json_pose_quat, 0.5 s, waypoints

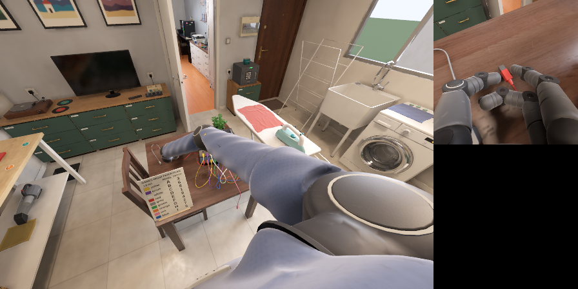R 1097 -235 760, 68 -36 -64, -58 -79 -18, 0, tips 0 -21 165, 15 18 178, -15 -25 119. Base. Camera 129 -49 1738, 61 -39 -69, -54 -84 0
{"arm": {"position": [1.097, -0.235, 0.760], "rotation": [0.054, 0.848, -0.318, 0.420], "gripper": 0.000, "thumb": [0.000, -0.021, 0.165], "index": [0.015, 0.018, 0.178], "middle": [-0.015, -0.025, 0.119]}, "base": [0.000, 0.000, 0.000]}

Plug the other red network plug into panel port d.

{"arm": {"position": [1.097, -0.235, 0.758], "rotation": [0.049, 0.849, -0.320, 0.418], "thumb": [0.000, -0.020, 0.166], "index": [0.015, 0.020, 0.180]}}
